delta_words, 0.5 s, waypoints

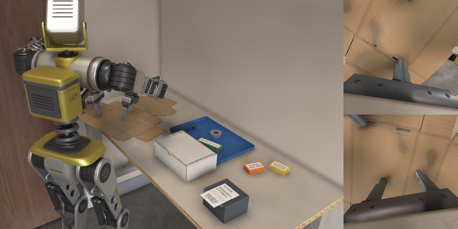R -235 849 1667, -20 98 6, 28 0 96, 80. L -390 844 1657, 11 99 -2, -32 1 -95, 0. Base. Camera 865, 0 46 89, 100 -1 0

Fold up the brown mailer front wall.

R right 7 up 7 near 5 cw 12 L left 27 up 18 near 100 tipaway 6 cw 17 tipright 5 B500500500
